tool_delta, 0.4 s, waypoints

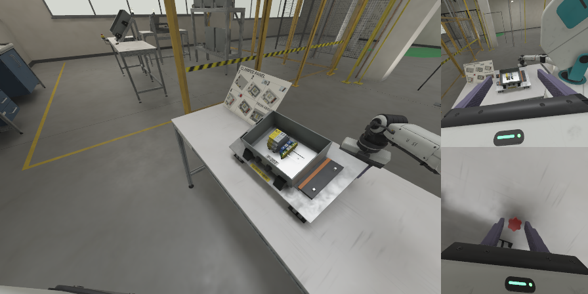R 512 514 376, 1 100 0, 75 0 -67, 57. L -200 -38 84, 84 29 47, 50 -3 -87, 128. Base. Camera 545, 0 68 73, 100 0 0

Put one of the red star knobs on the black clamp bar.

R501500502500500500460 L500500500 B500500500
